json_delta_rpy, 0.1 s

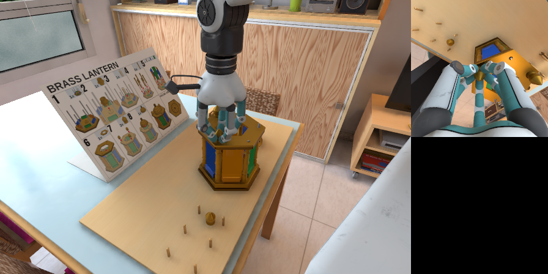R 467 24 185, 0 0 -100, 2 -100 0, 18, tips 0 -17 146, 17 -5 146, 10 13 147, -10 13 147, -16 -5 146. Camera 146 329 488, 63 -52 -58, -64 -77 -1

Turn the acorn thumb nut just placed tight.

{"arm": {"position": {"x": 0.8, "y": -0.4, "z": 0.0}, "rotation": {"roll": -0.1, "pitch": 0.2, "yaw": -11.6}, "grip": 0.02, "thumb": {"thumb_x": 0.0, "thumb_y": -3.2, "thumb_z": 2.2}, "index": {"index_x": 4.2, "index_y": -1.1, "index_z": 3.2}, "middle": {"middle_x": 1.2, "middle_y": 2.9, "middle_z": 2.2}, "ring": {"ring_x": -3.1, "ring_y": 3.3, "ring_z": 3.4}, "little": {"little_x": -3.3, "little_y": -1.7, "little_z": 3.1}}}
